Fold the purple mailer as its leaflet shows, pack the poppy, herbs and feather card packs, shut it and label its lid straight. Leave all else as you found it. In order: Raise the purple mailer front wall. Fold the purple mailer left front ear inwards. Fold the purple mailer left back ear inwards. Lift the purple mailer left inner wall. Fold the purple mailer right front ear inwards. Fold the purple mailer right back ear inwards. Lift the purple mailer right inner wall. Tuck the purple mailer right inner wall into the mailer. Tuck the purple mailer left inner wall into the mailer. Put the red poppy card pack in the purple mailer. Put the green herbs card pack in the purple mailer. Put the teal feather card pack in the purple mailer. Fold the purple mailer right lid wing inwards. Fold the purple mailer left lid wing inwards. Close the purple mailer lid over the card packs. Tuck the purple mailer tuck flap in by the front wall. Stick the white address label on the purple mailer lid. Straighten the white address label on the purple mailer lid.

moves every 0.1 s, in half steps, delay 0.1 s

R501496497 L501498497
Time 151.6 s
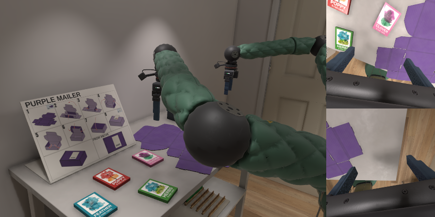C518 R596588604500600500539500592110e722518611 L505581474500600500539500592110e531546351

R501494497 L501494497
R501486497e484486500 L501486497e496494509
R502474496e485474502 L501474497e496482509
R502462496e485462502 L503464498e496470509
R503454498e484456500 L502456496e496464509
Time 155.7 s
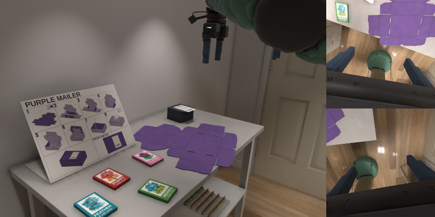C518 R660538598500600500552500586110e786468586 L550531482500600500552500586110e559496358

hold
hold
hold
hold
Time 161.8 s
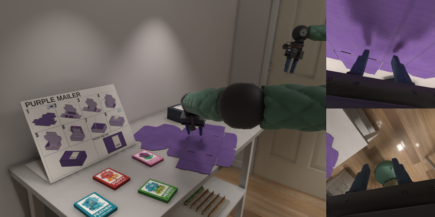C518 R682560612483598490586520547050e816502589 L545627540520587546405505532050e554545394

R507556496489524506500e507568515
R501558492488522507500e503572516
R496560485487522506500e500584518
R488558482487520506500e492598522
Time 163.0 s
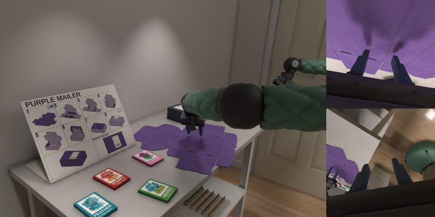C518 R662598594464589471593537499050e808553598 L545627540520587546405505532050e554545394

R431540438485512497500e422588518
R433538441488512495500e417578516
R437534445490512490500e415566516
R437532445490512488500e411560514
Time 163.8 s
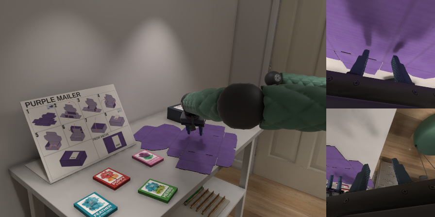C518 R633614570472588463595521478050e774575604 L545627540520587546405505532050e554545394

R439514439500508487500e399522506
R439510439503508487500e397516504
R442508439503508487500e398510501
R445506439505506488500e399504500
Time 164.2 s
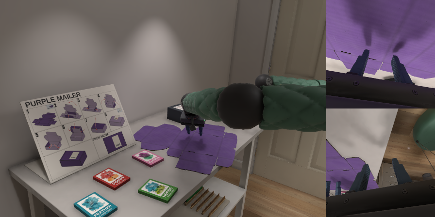C518 R620617557479591465595512473050e755578605 L545627540520587546405505532050e554545394

R446502441507506489500e401496499
R452500444510508490500e404492496
R454498447510508490500e407490494
R458498449511506491500e410488491
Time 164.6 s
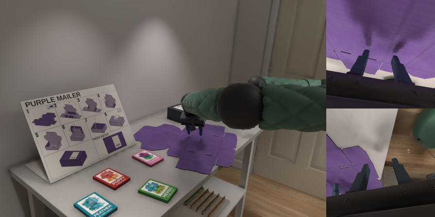C518 R609618546485595472595505468050e736575605 L545627540520587546405505532050e554544394

R461498452511506491500e416482492
R462496456512506493500e417476490
R467494460512506493500e423478488
R470494463513506494500e427478487
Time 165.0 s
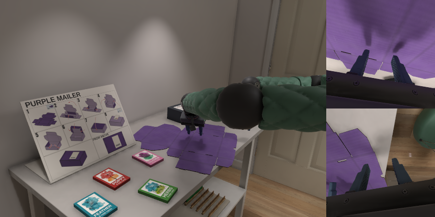C518 R601618536490598480593502464050e720570603 L545627540520587546405505532050e554544394

R473494468512506495500e435478486
R476494471512506495500e440476487
R478492474513506497500e442476486
R480492475512506498500e446480485
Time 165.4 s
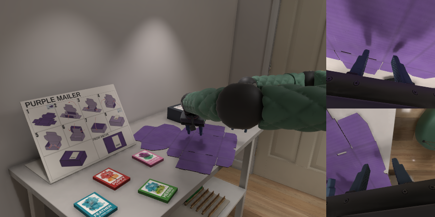C518 R595618530492599490592503460050e708564601 L545627540520587546405505532050e554544394

R481492477512506498500e449478485
R484494480510504500500e455480486
R487494485510504500500e460484486
R489494486509504498500e463486486
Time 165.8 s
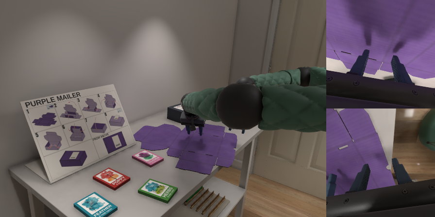C518 R592617527493600498590505457050e700558599 L545627540520587546405505532050e554544394

R491494489507504499500e470488489 L502496499
R492494491506502501500e473490489
R495494491504502499500
R498496494
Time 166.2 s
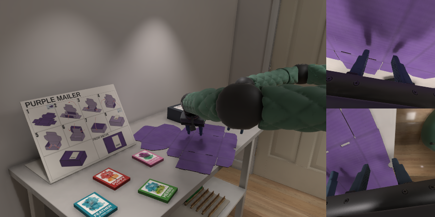C518 R590616525494600502589506456050e695555597 L545627540520587546405505532050e554544394

hold
R500496497501500502500
hold
hold
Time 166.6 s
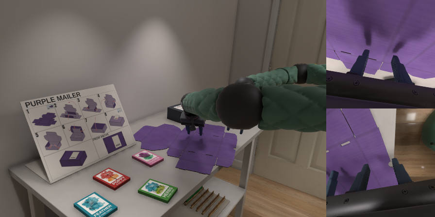C518 R589616525494600503589507455050e695555597 L545627540520587546405505532050e554544394

hold
R503540500 L503496500
R501580502e495544491 L504498502
R503580500e491538489 L503512503
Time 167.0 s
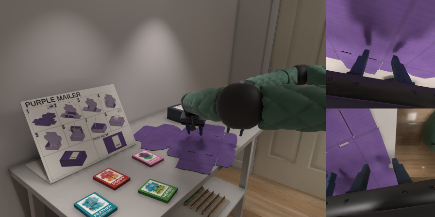C518 R590625525494600503589507456050e695559597 L546627541520586546405505532050e554544394

R500548500e494526492 L500524500
R502528499 L503526497
R500518497 L503520497
R496506498 L503514497
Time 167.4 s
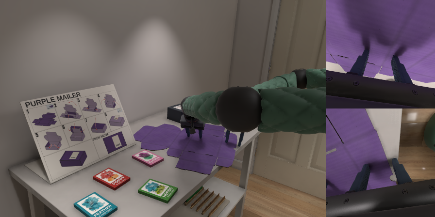C518 R589633525494600503589507455050e695562596 L545631541520586547405504532050e555547395

R490504500
R484504503
R483502504500500503500
R487500503489500512500
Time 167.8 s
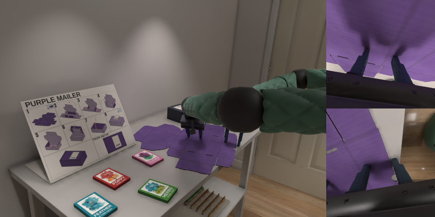C518 R588633526495600502590506456051e694563595 L545631541519586547405504532050e555547395

R490496500478498523500
R494492502473494530500
R493490504475488533500e565530519
R491488502484480531500e547518513
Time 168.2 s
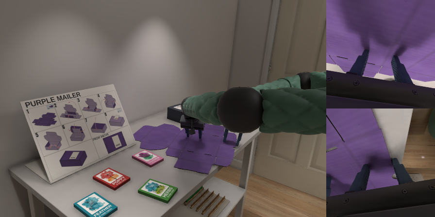C518 R586632525476595482590515460052e706568599 L545631541518586547405503531051e555547395

R489486499496474529500
R489480499504482530500
R490472500505492532500
R487466503502498527500
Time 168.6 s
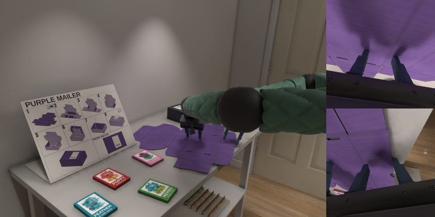C518 R585629525462590479590531470052e714569602 L544631541518586547405503531051e555547395

R484464506497498518500
R476460509495498512500
R468458511495496509500
R453462515495496509500e482494497
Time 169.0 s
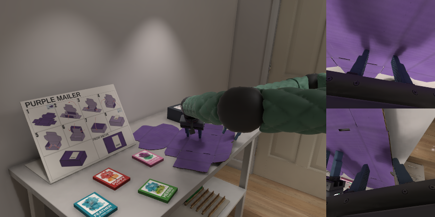C518 R582621527456586474588537471052e716568603 L544631541519586547405504531051e555547395

R441472517495498512478e472500492
R445486514496498511500e470508489
R452496514498498510500
R457504514499498508500
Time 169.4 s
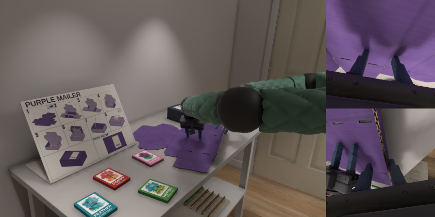C518 R570619530451582470586542471031e712568601 L545631541519586547405503531051e555547395

R457510514499498508500
R459514513499498508500
R463514512500500510500
R477508506501500507500
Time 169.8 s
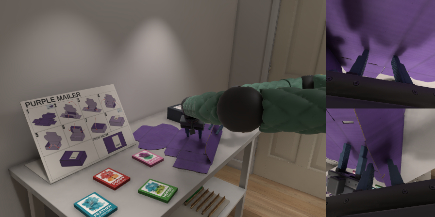C518 R563622533447579469585545472031e709572599 L545631541518586547405503531051e555547395

R491500502
hold
hold
hold
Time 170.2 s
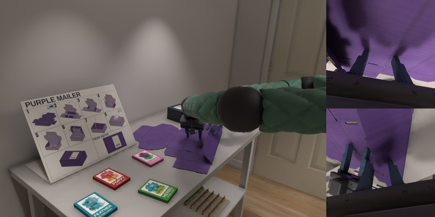C518 R563622533447579468584546472031e708572599 L545631541518586547405503531051e555547395

R521498491496500493500e497498500
R547498482493500482500e503492503 L508508491497500497460
R562510478492500471500e498494501 L504484461497500497460
R562518478491500466470e493500498 L499456423497500497460
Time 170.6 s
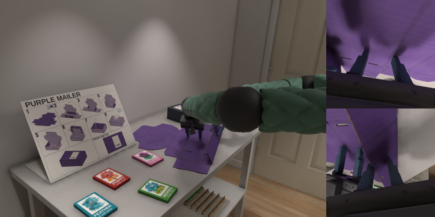C518 R572624530460584464590531470030e710570600 L545630536519587546405504531031e554546392

R539510484494500479500e492504496 L500436399497500500460
R515498490498500491500 L514440391498500501479
L522448389500500503500
L524456387498500504500
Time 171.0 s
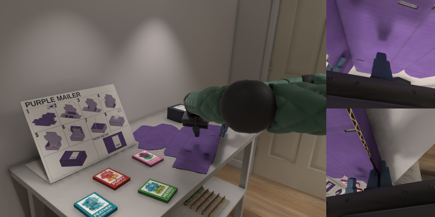C518 R575625529465586462592524469003e710570601 L547619516517587546405502531000e552537369

L526460390497502503500e508470408
Re491508495 L529462391497502503500e512474407
L544474402e512490417
L561490414498500501500e513496427
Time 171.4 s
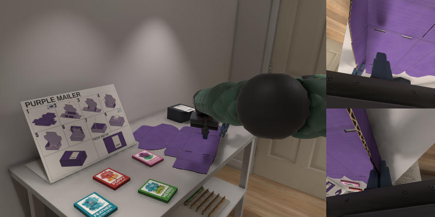C518 R575624529465586462592524469003e710570600 L555612492515588545405500531000e555530347

L578516428498500501500e511506444
R503500500 L582532446e508514465
L562560465e501528489
L539578478e496536508
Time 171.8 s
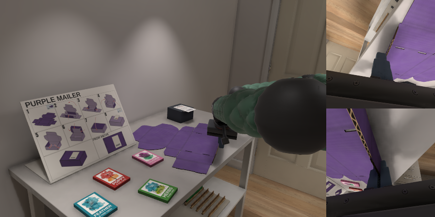C518 R575625529465586462592524469003e710570600 L568620482514588545405500531000e557532337

L519552492e495528512
L509518498
hold
hold
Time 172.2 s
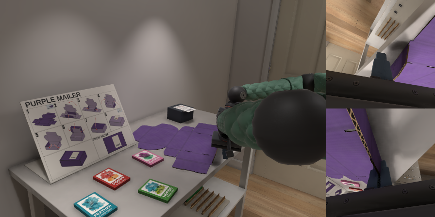C518 R575625528465586462592524469003e710569600 L570627480515588545405500531000e557535337

L503496500
hold
hold
R503498503 L503496503
hold
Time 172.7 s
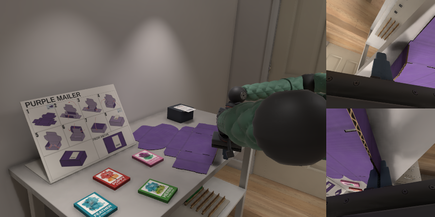C518 R575625529465586462592524469003e710569600 L570627481515588545405500531000e557535337

hold
hold
Re489516496 L476492499
L449486498
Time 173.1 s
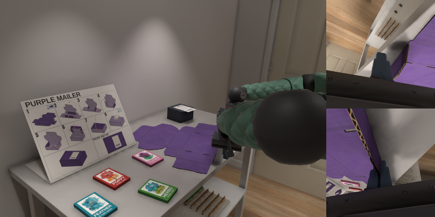C518 R575625529465586462592524469003e710570600 L568627481515588545405500532000e557535337

L441482504
R502498499500500500500 L443480516
L453484531
L462484545
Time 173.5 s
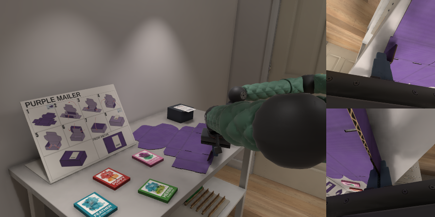C518 R575625529465586463592524469003e710570600 L557624483515588545405500532000e557536339

L476486556e485502564
L491488562e486500574
L508494560e487504570
R503496497 L514496555e491508564
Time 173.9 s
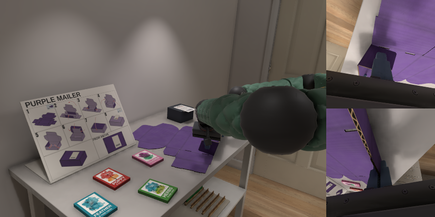C518 R575625529465586463592524469003e711570600 L553622495515588544405500532000e554535351

R503492500496498501500 L474484522e495504535
R503486500490498503500 L428476484498500501500
R501482502488500505500 L401468465498500501500
R503486500488500505500 L402478459497500503500
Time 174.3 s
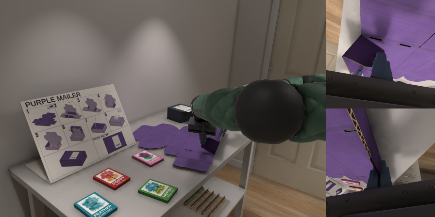C518 R575623530464584459592524469003e713571601 L544618498515589544405500532000e554535352

R503484503488500505500 L400478457497500503500
R504484505488500505500 L400482458496500501500
R504486505488500505500 L399484456496498501500e499508506
R503486503488502505500 L408492464497498503500e497506518
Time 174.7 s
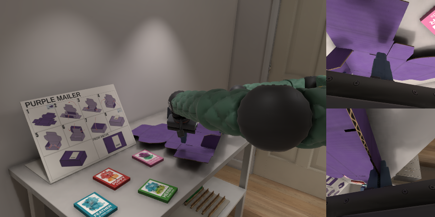C518 R576621530462579452591524467003e716573601 L522615489514590541405500532000e555535348

R504488502491502502500 L451532494
R503494500 L493568526
L514548543
L517496540
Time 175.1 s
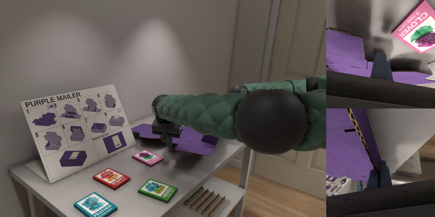C518 R576620531460577449591524465003e717574602 L513624489514591540405500531000e554540355

L515460531
R503496495498498501500 L516454529
R501502492504498499500 L518466544504500499500
R500510490510496497500 L523490559510502497500
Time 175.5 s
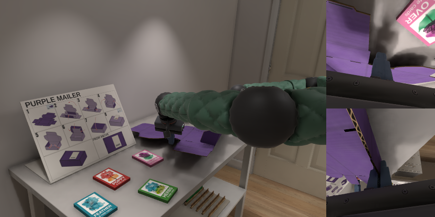C518 R576620531460577450590524464003e717573602 L515617496513590541405500531000e553537359

R498514491513496497500 L524514563e497528559
R498514494515498496500 L521528558504500499500e496528568
R501514494515498496500e467488491 L522536552e495528566
R501512492513498494500 L518542544
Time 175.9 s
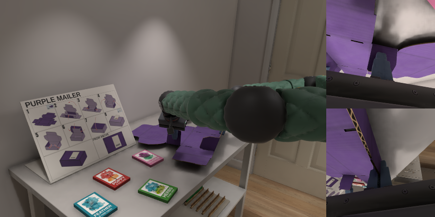C518 R575624530463583458591524467003e712571601 L520621509515588545405500532000e552541369

L512526524
R502500496 L506508508
R504498499503498500500
hold
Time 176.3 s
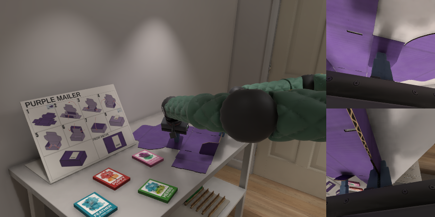C518 R575625529465585461592524469003e711570601 L522626514515588545405500532000e552543373

R502498499 L500498497
hold
hold
L500498497
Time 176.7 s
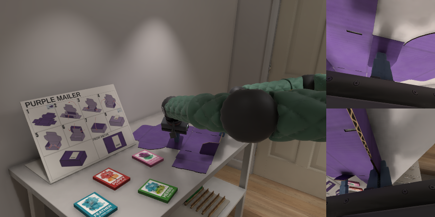C518 R575625529465585462592524469003e711570601 L522626514515588545405500532000e552543373

hold
hold
hold
R503494500497500500500 L507452471498500501500
